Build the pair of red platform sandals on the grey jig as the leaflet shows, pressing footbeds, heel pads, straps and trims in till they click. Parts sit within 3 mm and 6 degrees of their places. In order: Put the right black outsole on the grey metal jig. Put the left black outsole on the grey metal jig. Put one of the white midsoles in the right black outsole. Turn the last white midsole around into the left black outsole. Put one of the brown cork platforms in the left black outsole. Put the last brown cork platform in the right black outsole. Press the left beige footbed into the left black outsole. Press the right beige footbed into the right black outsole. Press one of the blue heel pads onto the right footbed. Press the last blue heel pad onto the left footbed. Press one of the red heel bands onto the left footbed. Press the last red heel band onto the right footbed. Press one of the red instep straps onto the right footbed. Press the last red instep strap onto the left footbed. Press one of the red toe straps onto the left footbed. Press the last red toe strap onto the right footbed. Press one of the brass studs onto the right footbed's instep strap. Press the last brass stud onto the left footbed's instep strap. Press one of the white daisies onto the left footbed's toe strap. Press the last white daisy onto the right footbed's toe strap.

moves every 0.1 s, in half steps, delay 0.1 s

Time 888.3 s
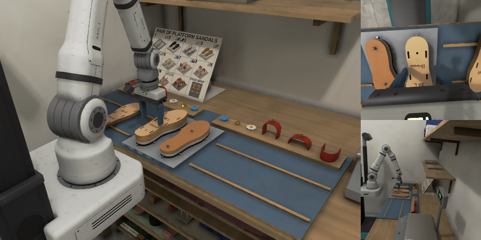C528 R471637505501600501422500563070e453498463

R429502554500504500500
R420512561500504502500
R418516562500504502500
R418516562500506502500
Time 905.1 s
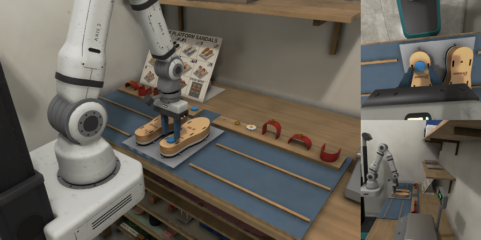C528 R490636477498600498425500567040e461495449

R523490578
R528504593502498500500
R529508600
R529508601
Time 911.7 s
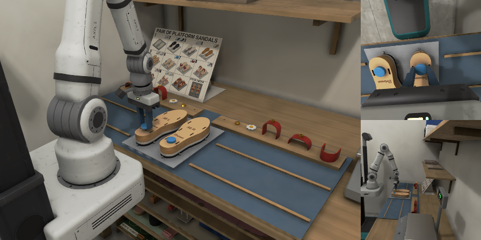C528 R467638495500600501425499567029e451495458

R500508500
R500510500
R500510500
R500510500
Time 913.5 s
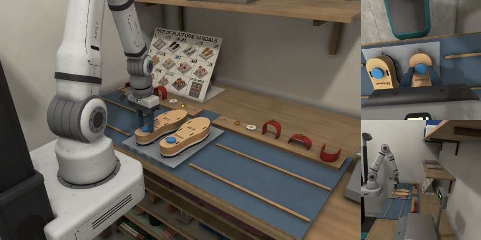C528 R467639495500600501425499567040e451496460

R497462534500500500521
R495472562
R491486586
R489498601
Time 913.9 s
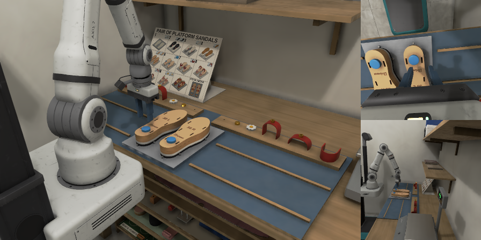C528 R466633504500600501425500567040e449495457

R488500605
R488500607
R490500610
R490502610
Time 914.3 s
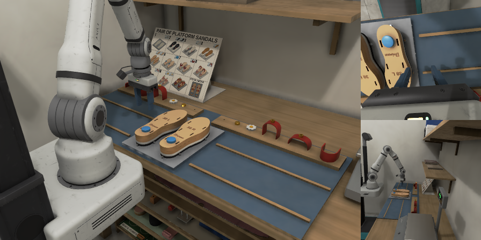C528 R464633526500600500425500567059e448500469

R490502608
R488502607
R488502607
R488502609
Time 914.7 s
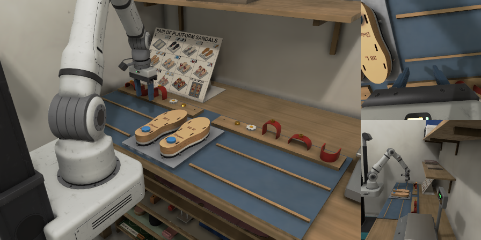C528 R462633549500600500425500567061e448508483

R490500610
R490500608500498500500
R490502608
R490504608
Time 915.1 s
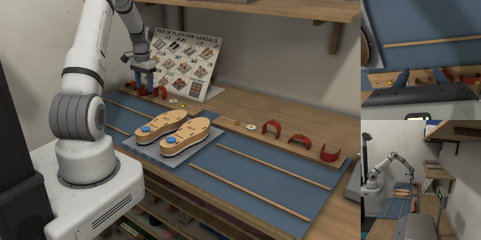C528 R460633572500600500425500566061e447520496

R488508605
R489516599
R491526590
R494528566
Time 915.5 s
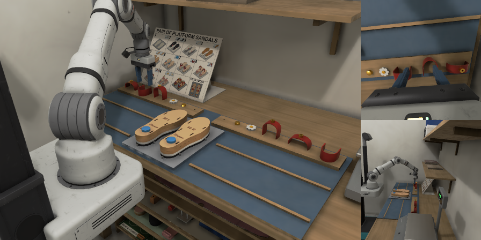C528 R458636594500600499425500566061e446536509

R496522542
R497510518
R499504506
hold
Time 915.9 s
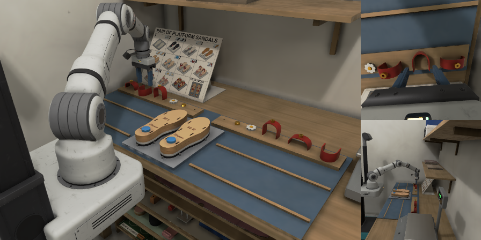C528 R457640601500600500425500566061e446549515

hold
R500502500
R500508500
R500518500
R500526500
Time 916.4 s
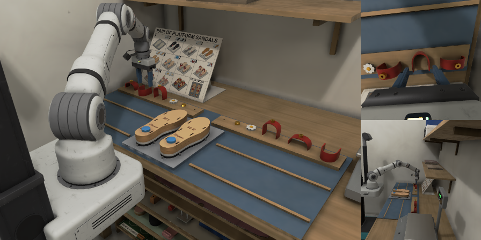C528 R457641601500600500425500566061e446549515

R500530498
R500530498
R500526500
R500522500
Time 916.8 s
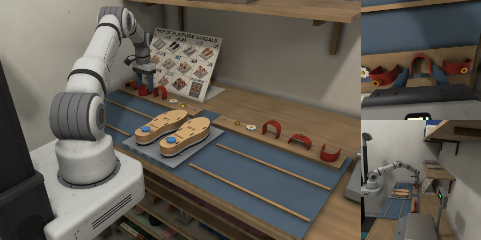C528 R457647601500600500425500566061e446552516

R500514500
R500508500
hold
hold
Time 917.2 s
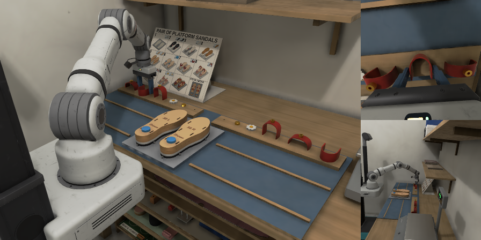C528 R457650601500600500425500566061e446554517

R500500500500500500460
R500500500500500500460
R500500500500500500460
R500498500500500500460
R500498500500500500490
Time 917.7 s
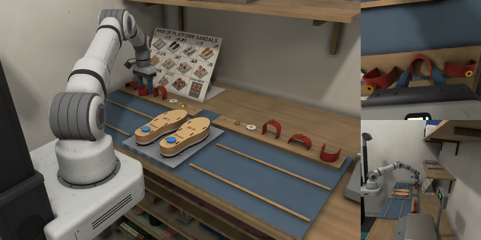C528 R457650602500600500425500566051e446554517

R500500500500500500490
R498500498500500500490
hold
R500498500
hold
